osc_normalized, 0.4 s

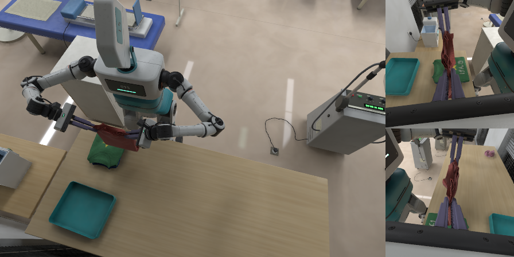R 373 -94 1112, -6 79 -61, 99 0 -10, 8. L 374 75 1112, -6 -79 -61, -99 0 11, 7. Base. Camera 770 456 2100, -45 -7 -89, -20 98 2

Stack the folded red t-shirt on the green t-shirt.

[-0.041, -0.033, -0.013, -0.006, 0.022, -0.002, 0.88, -0.040, -0.037, -0.013, 0.000, 0.024, -0.006, 0.94, 0.000, 0.000, 0.000]
